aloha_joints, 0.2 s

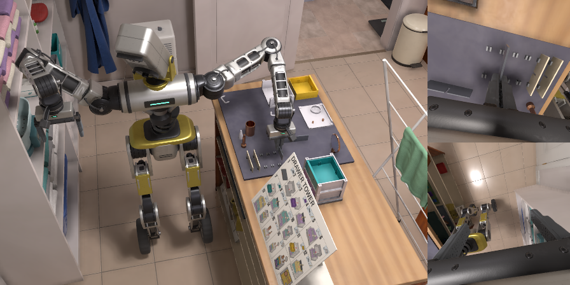R joints 2 136 25 94 -40 105 -159, 322 -336 458, 0 0 -100, 0 -100 0, 110. L joints 68 120 -88 127 89 -70 7, 199 477 95, 0 0 -100, 0 -100 0, 2. Torso joints 460. Base. Camera 1463 -46 1547, -67 13 -73, 19 98 -1
[1.180, 2.093, -1.530, 2.209, 1.547, -1.216, 0.129, 0.02, 0.027, 2.381, 0.429, 1.634, -0.692, 1.839, -2.778, 1.00, 0.460, 0.000, 0.000, 0.000]

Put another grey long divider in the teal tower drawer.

[1.216, 2.124, -1.352, 2.203, 1.671, -1.395, 0.094, 0.00, 0.027, 2.381, 0.428, 1.635, -0.693, 1.837, -2.777, 1.00, 0.460, 0.000, 0.000, 0.000]
